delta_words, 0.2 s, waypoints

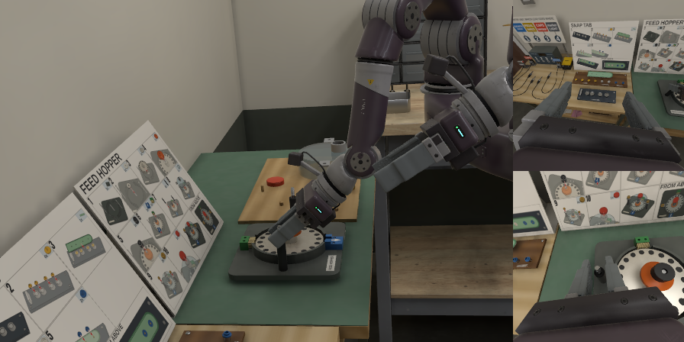R -16 585 1268, -77 63 3, 4 0 100, 27. L 142 340 904, -87 50 -1, 12 23 97, 94. Base. Camera 678, -3 33 94, 100 10 0

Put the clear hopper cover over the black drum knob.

R right 2 up 40 away 8 cw 2 L right 0 tipaway 0 B500500500
